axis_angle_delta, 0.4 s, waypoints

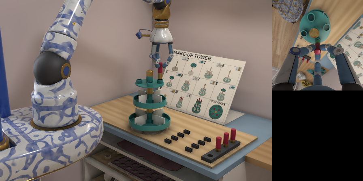R 560 74 288, -1 0 -100, 99 15 -1, 14, tips 0 -15 146, 13 8 146, -13 8 146. Camera -367 -973 626, 58 76 -31, 79 -61 0

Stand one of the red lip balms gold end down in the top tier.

position: 0.0 0.0 -0.9; rotation: 0.15 -0.84 -0.52 0.4; gripper: 0.0; thumb: 0.0 0.6 -0.3; index: -0.9 -0.5 -0.5; middle: 0.9 -0.5 -0.5
